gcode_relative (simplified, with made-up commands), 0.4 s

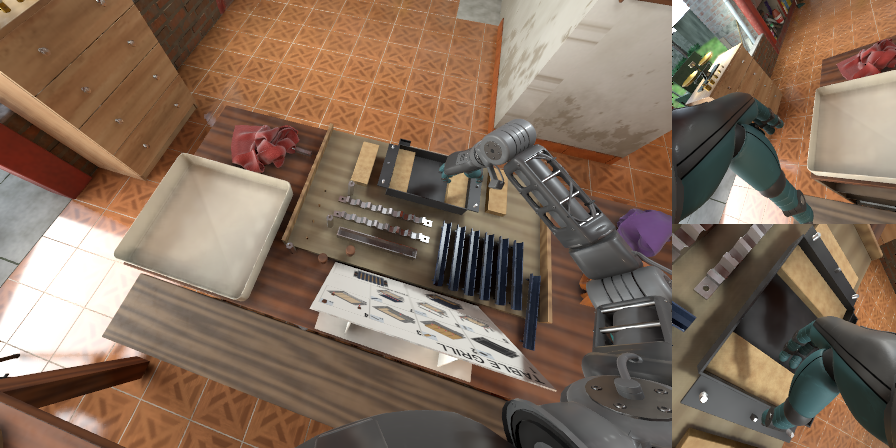R 500 -483 940, -5 -56 -83, 59 65 -48, 64, tips 15 7 124, 24 87 126, 6 86 125, -10 40 66. L 422 477 1227, 0 0 -100, -100 0 0, 96, tips 15 12 123, 21 -106 124, 4 -106 125, -13 -107 122. Base. Head -15 68. Camera 215 -15 1562, 36 -10 -93, -26 -97 0

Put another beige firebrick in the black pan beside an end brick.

T1 G91 G1 X-8.2 Y-33.0 Z44.4 A6.3 B-2.6 C1.8 S72.8
T1 M100 (thumb) -0.2 -4.2 0.0
T1 M100 (index) -0.1 3.7 0.0
T1 M100 (middle) 1.2 4.8 0.2
